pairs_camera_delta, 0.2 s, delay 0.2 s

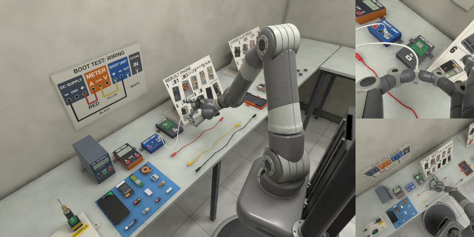R 67 -3 1225, -71 36 60, 13 -78 61, 5, tips 0 -11 159, 30 101 173, 0 17 160, -30 101 173. Base. Camera 1721, -6 -77 -63

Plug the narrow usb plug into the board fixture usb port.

position x=-33 y=+2 z=-1 rotation rx=+3.3 ry=-2.2 rz=+17.1 grip=-5 thumb thumb_x=+0 thumb_y=+16 thumb_z=-12 index index_x=+0 index_y=-4 index_z=+1 middle middle_x=+0 middle_y=-25 middle_z=-16 ring ring_x=+0 ring_y=-4 ring_z=+1 | base forward=+0 left=+0 turn_left=+0.0
